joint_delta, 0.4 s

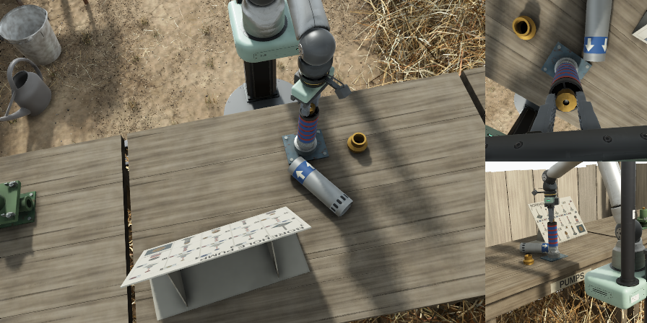R joints 0 16 5 100 -1 64 146, 520 35 221, 0 0 -100, 63 -77 0, 27. Torso joints 464. Base. Camera 1102 -171 1124, -45 1 -89, 17 98 -8

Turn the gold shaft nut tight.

R505500507500496501453513 B500500500
